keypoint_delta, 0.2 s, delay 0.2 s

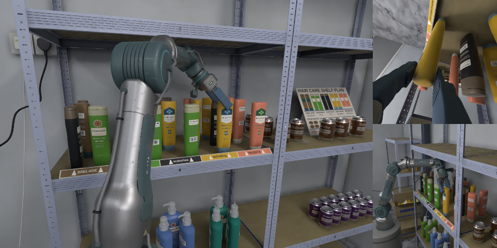R 156 112 857, 65 74 18, -28 1 96, 39. Base. Camera 1333, 0 22 98, 100 -1 0

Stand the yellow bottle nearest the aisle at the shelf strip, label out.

R501510499498500509504500490 B500500500
